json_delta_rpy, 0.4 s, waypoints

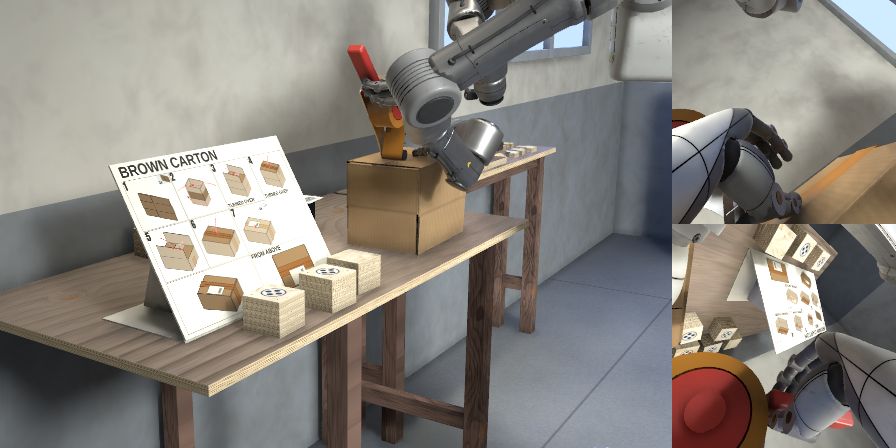R 586 37 352, 98 -19 0, 17 88 -44, 18, tips 15 30 135, 25 62 134, 7 66 135, -11 72 131. L 548 -137 223, 67 -48 -57, -46 34 -82, 38, tips 14 -24 134, 25 -79 135, 6 -78 135, -11 -79 132. Base. Camera 52 1675 485, 34 -91 -24, -94 -35 0

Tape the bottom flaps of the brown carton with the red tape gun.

{"right": {"position": {"x": 4.7, "y": 32.4, "z": -3.3}, "rotation": {"roll": -0.9, "pitch": 0.1, "yaw": 0.1}, "grip": 0.03, "thumb": {"thumb_x": -1.0, "thumb_y": 33.0, "thumb_z": -13.0}, "index": {"index_x": 0.1, "index_y": -3.1, "index_z": -0.8}, "middle": {"middle_x": -0.7, "middle_y": -10.9, "middle_z": -4.6}, "ring": {"ring_x": -1.3, "ring_y": -9.4, "ring_z": -2.7}}, "left": {"position": {"x": 8.0, "y": -2.9, "z": -9.5}, "rotation": {"roll": 0.0, "pitch": 0.1, "yaw": 0.0}, "grip": 0.39, "thumb": {"thumb_x": -0.1, "thumb_y": 3.0, "thumb_z": 0.2}, "index": {"index_x": 0.1, "index_y": -0.2, "index_z": -0.3}, "middle": {"middle_x": 0.0, "middle_y": -0.1, "middle_z": 0.1}, "ring": {"ring_x": 0.0, "ring_y": -1.0, "ring_z": -1.0}}}
